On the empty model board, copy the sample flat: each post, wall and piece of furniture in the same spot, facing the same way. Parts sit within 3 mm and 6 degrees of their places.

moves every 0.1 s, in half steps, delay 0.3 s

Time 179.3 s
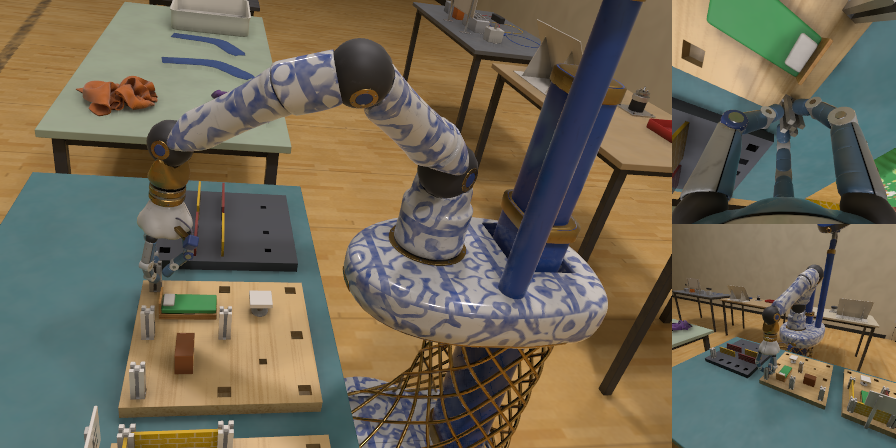C531 R440659458493600498402492481026t500485646i521511646m478512646e514556449

R495452524i498499500e508484511
R491456553501500498500t500499500m503499500
R486468582
R483480602501502498500
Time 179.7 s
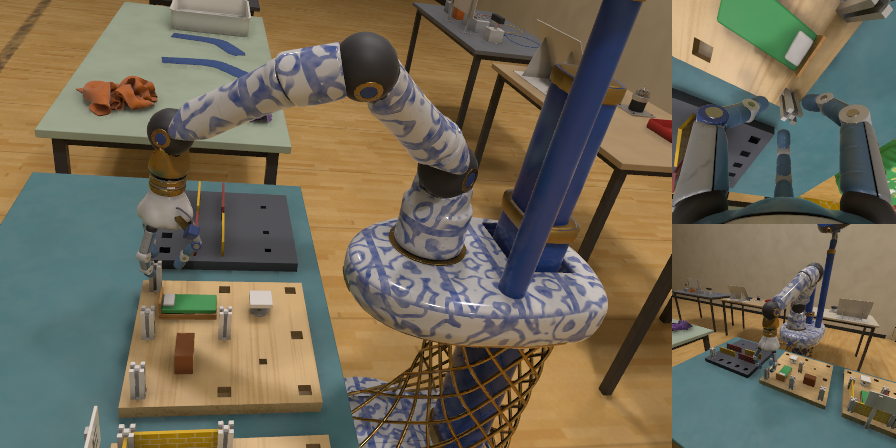C531 R440651459492600498402492481046t500471646i527516647m472516647e516552451

R482488613502502496500
R482492615e462510548
R482494615501500498500e462514548
R482494613501500498500e462514553
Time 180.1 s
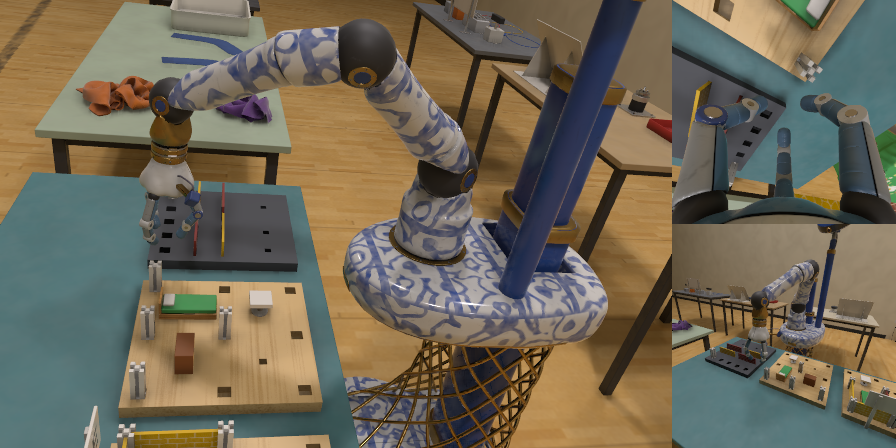C531 R437645477494600498402493481044t500470646i526515646m474515647e511551460

R482494613501500498500e464516558
R482494613e463520560
R482494613501502498500e464524563
R482494613e465528565
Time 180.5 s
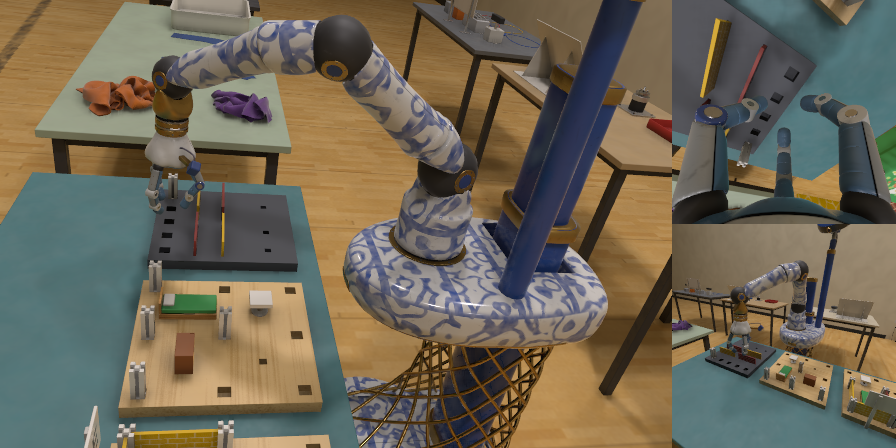C531 R433644498496600499402495482044t500470646i526515646m474515647e505553468

R482498613501500498500
R484502610
R485514593
R490526568502502501500
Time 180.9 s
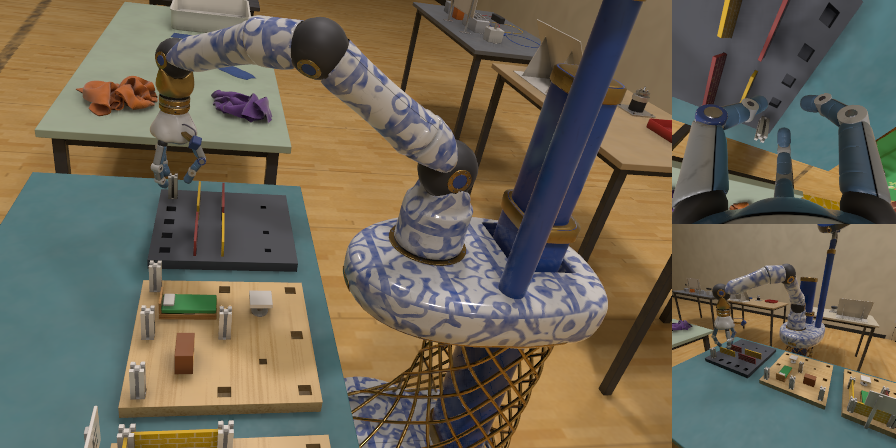C531 R429643525498600499402498482044t500470646i526515646m474515647e496560486

R495532540503502499500
R499530517
R500522504
R500512500
